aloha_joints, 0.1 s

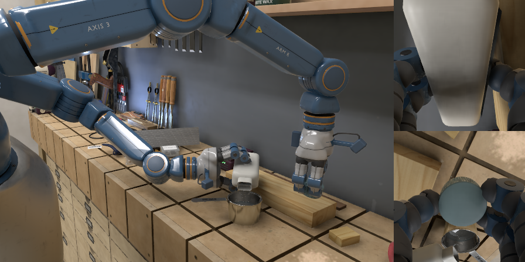R joints 10 63 -31 52 10 60 137, 591 -411 125, 0 0 -100, -96 -27 0, 32, tips 0 -27 115, 15 28 117, -15 27 117. L joints 15 106 44 72 -55 -42 -46, 614 -195 84, 74 -67 1, 6 5 -100, 37, tips 0 29 115, 16 -30 117, -15 -30 117. Torso joints 340. Camera -39 -761 422, 64 72 -27, 75 -66 0
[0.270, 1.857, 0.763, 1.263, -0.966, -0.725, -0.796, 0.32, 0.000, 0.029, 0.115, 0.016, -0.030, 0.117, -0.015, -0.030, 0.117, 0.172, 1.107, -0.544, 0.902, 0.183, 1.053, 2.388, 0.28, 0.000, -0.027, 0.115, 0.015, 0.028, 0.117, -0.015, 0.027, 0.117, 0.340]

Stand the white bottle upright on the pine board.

[0.279, 1.861, 0.773, 1.267, -0.962, -0.712, -0.760, 0.19, 0.000, 0.009, 0.105, 0.016, -0.011, 0.108, -0.015, -0.011, 0.109, 0.172, 1.106, -0.544, 0.903, 0.183, 1.053, 2.388, 0.15, 0.000, -0.009, 0.106, 0.009, 0.009, 0.108, -0.009, 0.009, 0.108, 0.340]
